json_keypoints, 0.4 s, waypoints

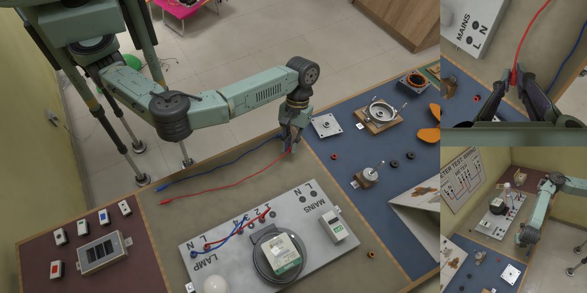R 606 474 71, 38 -14 -91, -77 -59 -23, 13. Base. Camera 958 147 836, -49 13 -86, 33 94 -4
{"arm": {"points": [560.5, 491.4, 180.6, 619.0, 484.1, 74.8, 593.9, 464.8, 67.3]}, "base": [0.0, 0.0, 0.000]}

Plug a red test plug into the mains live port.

{"arm": {"points": [557.8, 497.0, 167.2, 644.4, 482.7, 84.8, 634.2, 466.4, 79.3]}, "base": [0.1, 0.1, 0.000]}
